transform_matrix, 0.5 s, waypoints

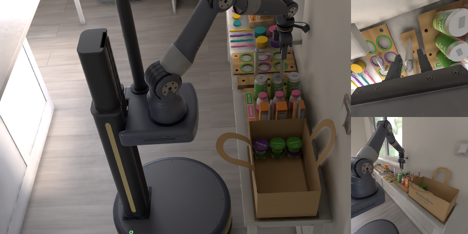R 543 255 165, 0 -1 -100, -1 -100 1, 36. Base. Camera 257 -1338 1468, -9 69 -72, 99 2 -11
matrix: 1.000 -0.005 -0.002 0.543 -0.005 -1.000 -0.005 0.255 -0.002 0.005 -1.000 0.165; gripper: 0.036
base: 0.000 0.000 0.000

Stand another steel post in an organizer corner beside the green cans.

matrix: 1.000 -0.003 -0.002 0.542 -0.003 -1.000 -0.001 0.255 -0.002 0.001 -1.000 0.159; gripper: 0.012
